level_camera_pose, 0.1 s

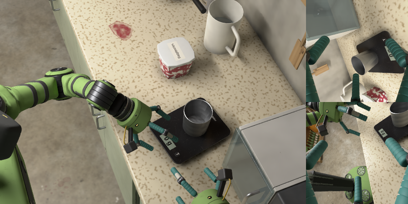R 122 1061 465, -42 40 81, 89 0 46, 102. L 80 1129 622, 75 65 -14, -65 65 -39, 99. Camera 1319, 3 84 54, 100 -4 0
R530765366458540581589500546102 L520782406575565486435565461099

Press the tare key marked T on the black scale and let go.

done
